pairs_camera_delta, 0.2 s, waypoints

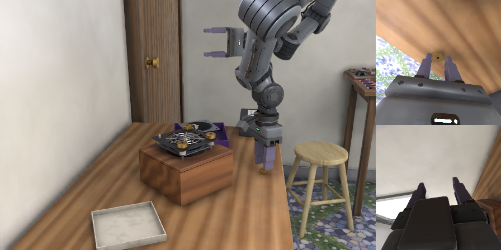R 68 -285 1319, -100 4 -6, 2 95 32, 70. L 223 110 1114, 2 94 33, -37 -30 88, 35. Base. Camera 508, -2 -94 -33

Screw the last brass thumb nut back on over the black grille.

R: position x=+0 y=+0 z=+0 | L: position x=+1 y=+10 z=+3
